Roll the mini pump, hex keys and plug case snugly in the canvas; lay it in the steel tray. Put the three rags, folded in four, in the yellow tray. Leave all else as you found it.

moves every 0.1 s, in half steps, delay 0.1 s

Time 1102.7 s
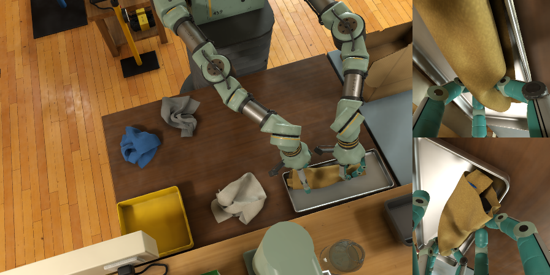C565 R557777346533594491488514598056t500419646i511507647m488507647e492719406 L597782343524591466471540587018t500522647i510489648m490490647e590711432

hold
hold
hold
hold
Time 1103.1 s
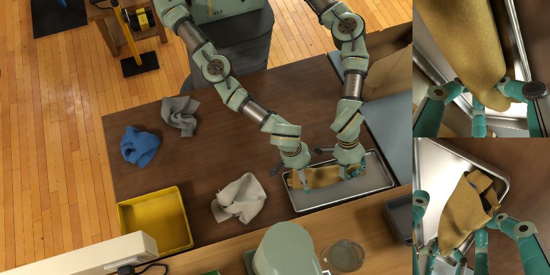C565 R557777346533594491488514598056t500419646i511507647m488507647e492719406 L597782343524591466471540587018t500522647i510489648m490490647e590711432

hold
hold
hold
hold
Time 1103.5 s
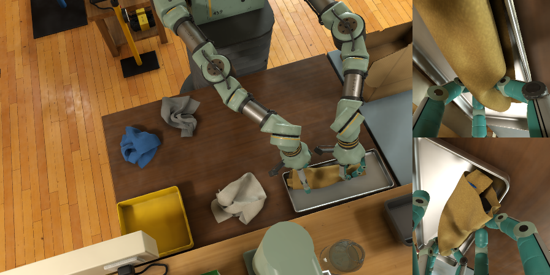C565 R557777346533594491488514598056t500419646i511507647m488507647e492719406 L597782343524591466471540587018t500522647i510489648m490490647e590711432

hold
hold
hold
hold
